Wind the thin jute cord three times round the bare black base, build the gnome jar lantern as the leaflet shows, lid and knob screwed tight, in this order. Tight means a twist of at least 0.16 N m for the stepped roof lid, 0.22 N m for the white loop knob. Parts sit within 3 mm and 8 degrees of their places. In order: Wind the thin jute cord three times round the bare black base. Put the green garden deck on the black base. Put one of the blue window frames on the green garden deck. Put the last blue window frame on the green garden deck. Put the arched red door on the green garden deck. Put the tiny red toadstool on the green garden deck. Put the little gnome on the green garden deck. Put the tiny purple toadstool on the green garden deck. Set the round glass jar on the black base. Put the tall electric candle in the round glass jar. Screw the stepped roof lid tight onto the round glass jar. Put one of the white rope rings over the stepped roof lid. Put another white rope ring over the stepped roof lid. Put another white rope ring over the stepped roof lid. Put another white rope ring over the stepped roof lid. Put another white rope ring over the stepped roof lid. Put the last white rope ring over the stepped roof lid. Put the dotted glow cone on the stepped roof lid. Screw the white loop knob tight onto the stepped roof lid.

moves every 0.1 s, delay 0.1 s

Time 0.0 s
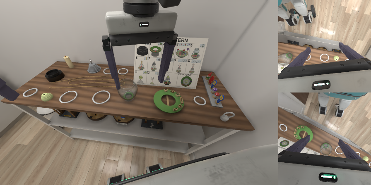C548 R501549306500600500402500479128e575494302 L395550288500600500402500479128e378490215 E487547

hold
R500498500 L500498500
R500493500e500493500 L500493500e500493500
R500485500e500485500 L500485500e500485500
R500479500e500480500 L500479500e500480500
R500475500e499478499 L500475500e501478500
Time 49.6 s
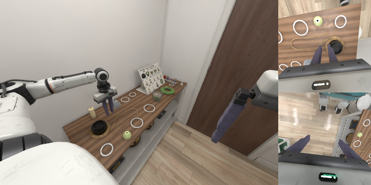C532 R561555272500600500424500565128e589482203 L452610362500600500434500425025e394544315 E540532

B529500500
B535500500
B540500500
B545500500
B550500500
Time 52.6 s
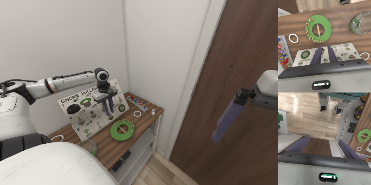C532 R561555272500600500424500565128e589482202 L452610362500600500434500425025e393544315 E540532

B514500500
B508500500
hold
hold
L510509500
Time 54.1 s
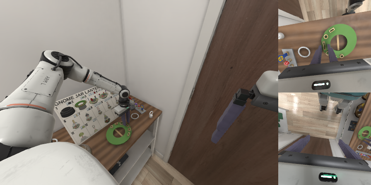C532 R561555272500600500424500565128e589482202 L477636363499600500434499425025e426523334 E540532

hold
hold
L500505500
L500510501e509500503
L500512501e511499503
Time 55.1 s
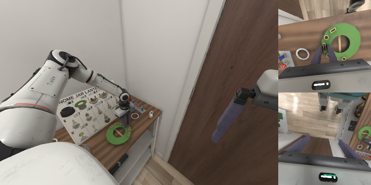C532 R561555272500600500424500565128e589482202 L477641363500600500434500425025e430523335 E540532

hold
hold
hold
hold
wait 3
L500485500
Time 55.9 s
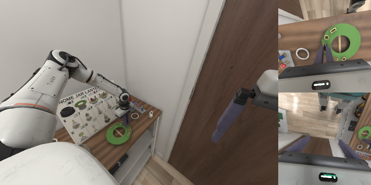C532 R561555272500600500424500565128e589482202 L477641363500600500435500424010e430523335 E540532

L500471500
L500463500
L500462499
L500461500
L500461500
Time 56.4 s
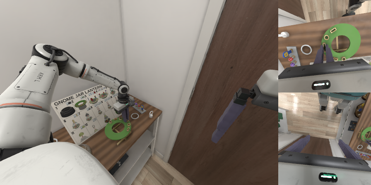C532 R561555272500600500424500565128e589482202 L477627363500600500435501424010e423517331 E540532

L500461500
L500463497500502500500
L500473489500514500500
L499486481500525501500
L499498479500526501500
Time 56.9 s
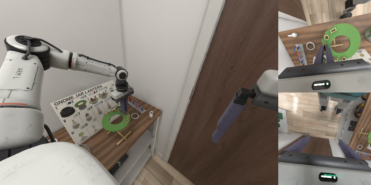C532 R561555272500600500424500565128e589482202 L477607361501600501428501431010e416512326 E540532

L500506483499522500500
L500506491499513500500
hold
L500500499500501501500
hold
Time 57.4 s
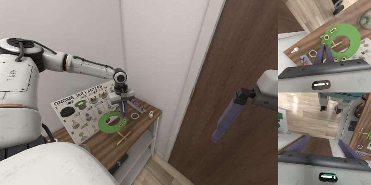C532 R561555272500600500424500565128e589482202 L477608354500600500410500457010e413513325 E540532

L500500500500500500500
hold
hold
B498500500
B493500500
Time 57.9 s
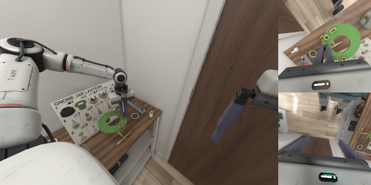C532 R561555272500600500424500565128e589482202 L477608354500600500410500457010e413513325 E540532

B486500500
B480500500
B474500500
B469500500
B464500499
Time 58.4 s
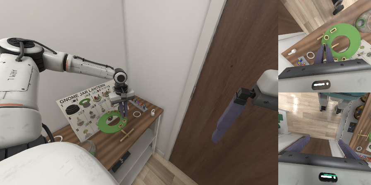C532 R561555272500600500424500565128e589481202 L477608354500600500410500457010e413513325 E540532

B459500499
B455500500
B450500500
B446500500
B442500499
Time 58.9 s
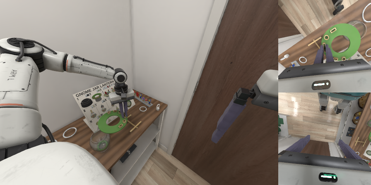C532 R561555272500600500424500565128e589481202 L477608354500600500410500457010e413513325 E540532

B439500499
B436500500
B434500500
B432500499
B430500499
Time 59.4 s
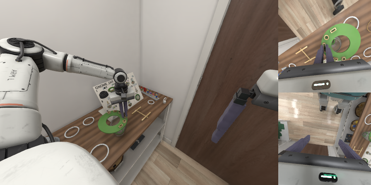C532 R561555272500600500424500565128e589482202 L477608354500600500410500457010e413513325 E540532

B428500500
B427500500
B426500499
B427500499
B428500499
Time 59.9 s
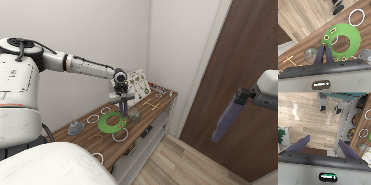C532 R561555272500600500424500565128e589482202 L477608354500600500410500457010e413513325 E540532

B429500500
B429500500
B431500500
B434500499
B437500499
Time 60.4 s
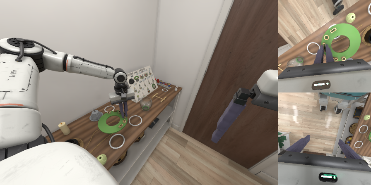C532 R561555272500600500424500565128e589482203 L477608354500600500410500457010e413513325 E540532

B440500499
B443500500
B447500500
B451500500
B456500499
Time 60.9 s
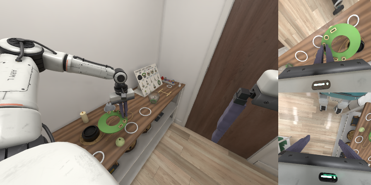C532 R561555272500600500424500565128e589482203 L477608354500600500410500457010e413513325 E540532

B461500499
B466500500
B471500500
B476500500
B481500500
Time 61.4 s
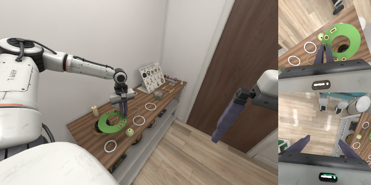C532 R561555272500600500424500565128e589482203 L477608354500600500410500457010e413513325 E540532

B487500500
B493500500
hold
hold
hold
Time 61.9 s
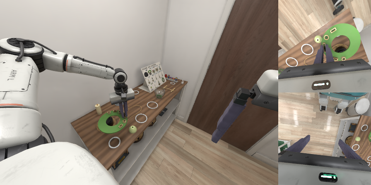C532 R561555272500600500424500565128e589482202 L477608354500600500410500457010e413513325 E540532

hold
hold
L491505500500512500500
L481511499500525500500
L471516499500536500500
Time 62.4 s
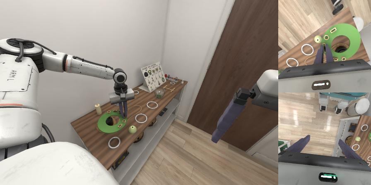C532 R561555272500600500424500565128e589482202 L476609354500600501407500464010e412514324 E540532

L466518499500542501500
L470516499500537501500
L478512499500529501500e477547487
L481510498500525501500e482559486
L479511499500525501500
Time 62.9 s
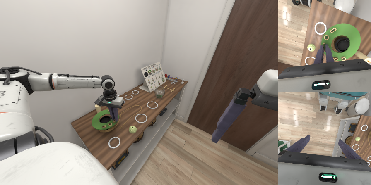C532 R561555272500600500424500565128e589482202 L461617353501600500404501529010e396536317 E540532

L472515499500532501500
L468518499500539502500
L474520499501531502500
L485519500501518501500
L494512500500507501500
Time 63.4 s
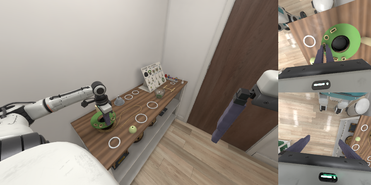C532 R561555272500600500424500565128e589482202 L448626353501600500436501577010e390563305 E540532

L498505500
hold
hold
L500499500
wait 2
L503501504
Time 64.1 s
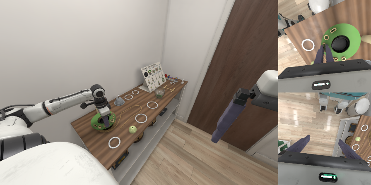C532 R561555272500600500424500565128e589482202 L446629353500600500441500581010e389564304 E540532

L504503508
L503505507501501500500e502491507
L502507503
L501509501
L500509501
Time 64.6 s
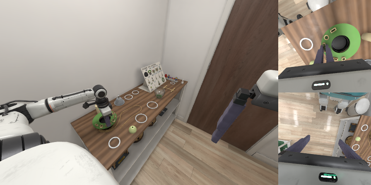C532 R561555272500600500424500565128e589482202 L448631355500600500442500581010e390560307 E540532

L500509500
L500509500
L500506500
L500502500
hold
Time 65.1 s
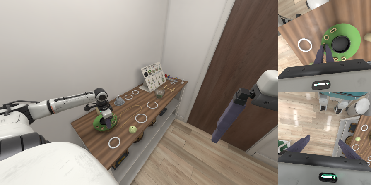C532 R561555272500600500424500565128e589482202 L448636355500600500441500581010e390561307 E540532

hold
L500500500500500500514
hold
hold
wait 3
L500497500
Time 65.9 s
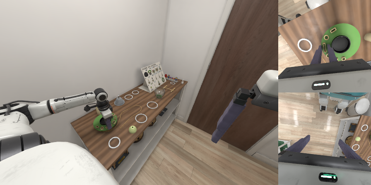C532 R561555272500600500424500565128e589482202 L448636355500600500442500581024e390561307 E540532

L500491500
L500483501500505500500
L500475505500514500500
L500473510499527500500
L499475515499541500500
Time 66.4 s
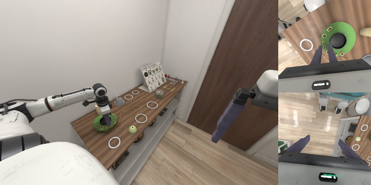C532 R561555272500600500424500565128e589482202 L448627357500600501454500589024e390559308 E540532

L499477518500548500497
L499478519501550500500
L499479519501550500500
L500480518500549500500
L500482516500542500500
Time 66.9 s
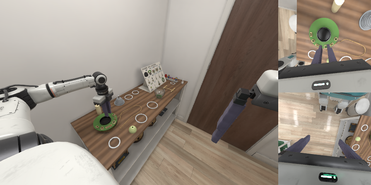C532 R561555272500600500424500565128e589482202 L447615367500600500542500591021e393548314 E540532

L500486512501532500500
L500491507501520500500
L500496503500509500500
hold
hold
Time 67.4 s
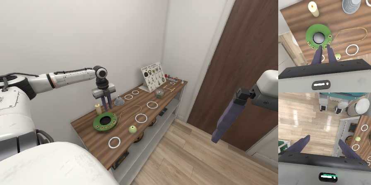C532 R561555272500600500424500565128e589482202 L447610371500600500576500565021e395539317 E540532

hold
B501500500
B505500500
B509500500
B514500500
B518500500
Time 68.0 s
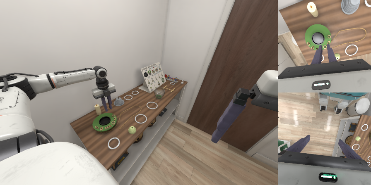C532 R561555272500600500424500565128e589482203 L447610371500600500575500566021e395539317 E540532

B523500500
B527500500
B532500500
L500501500 B536500500
B540500501
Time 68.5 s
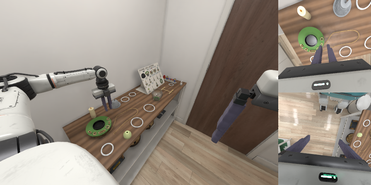C532 R561555272500600500424500565128e589482203 L447610371500600500575500566021e395539317 E540532

B543500501
B547500500
B551500500
B554500500
B557500500
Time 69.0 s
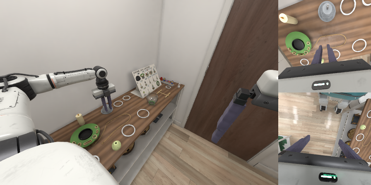C532 R561555272500600500424500565128e589482203 L447610371500600500575500566021e395539317 E540532

B560500500
B563500501
B565500501
B568500500
B570500500
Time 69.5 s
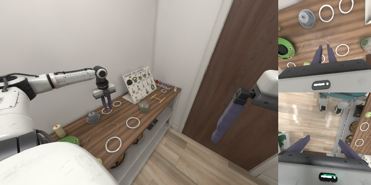C532 R561555272500600500424500565128e589482202 L447610371500600500575500566021e395539317 E540532

B571500500
B572500500
B573500500
B574500501
B574500501
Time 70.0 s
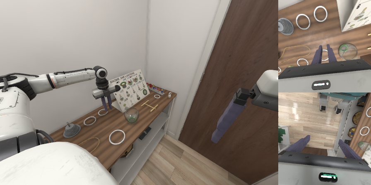C532 R561555272500600500424500565128e589482202 L447610371500600500575500566021e395539317 E540532

B574500500
B574500500
B574500501
B574500501
B573500500
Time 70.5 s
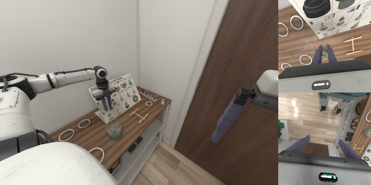C532 R561555272500600500424500565128e589482202 L447610371500600500575500566021e395539317 E540532

B571500500
B569500500
B567500500
B565500501
B563500501
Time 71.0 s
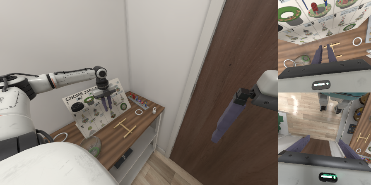C532 R561555272500600500424500565128e589482202 L447610371500600500575500566021e395539317 E540532

B561500500
B558500500
B554500500
B551500500
B548500500
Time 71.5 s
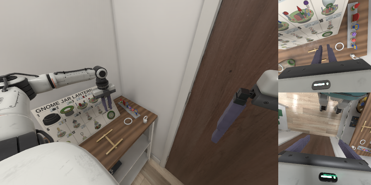C532 R561555272500600500424500565128e589481202 L447610371500600500575500566021e395539317 E540532

B544500501
B540500501
B536500500
B531500500
B527500500
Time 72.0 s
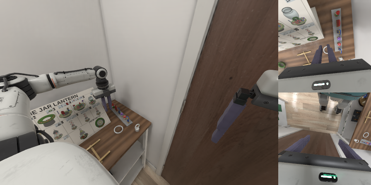C532 R561555272500600500424500565128e589482202 L447610371500600500575500566021e395539317 E540532

B523500500
B519500500
B514500500
B509500500
B505500500
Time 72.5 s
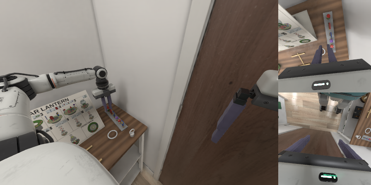C532 R561555272500600500424500565128e589482202 L447610371500600500575500566021e395539317 E540532

hold
hold
L500501502
L501506512
L502512524500499500500
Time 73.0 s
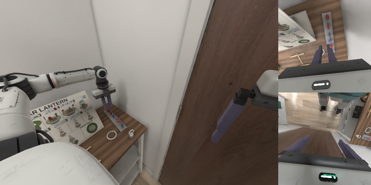C532 R561555272500600500424500565128e589482203 L447610371500600500575500566021e395538317 E540532

L502520528
L502527526
L501529517
L501525507
L501515502
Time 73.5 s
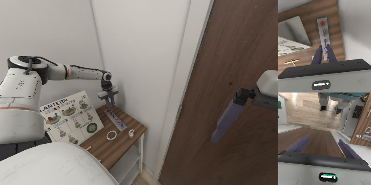C532 R561555272500600500424500565128e589481202 L448622383500600499575501566021e409525326 E540532

hold
L500500500
hold
hold
hold
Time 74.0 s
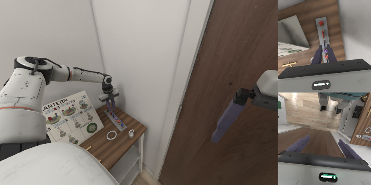C532 R561555272500600500424500565128e589482202 L448625384500600500575500566021e410526327 E540532

L500511500
L500521500500499500500
L500522501
L500518500
L500516500
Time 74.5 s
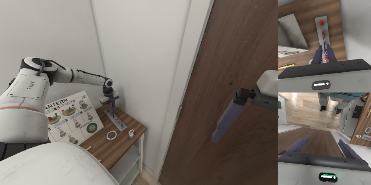C532 R561555272500600500424500565128e589482202 L448632384500600500574500567021e413528329 E540532

L500515500
L500509500
L500503500
hold
L500500500500500500479
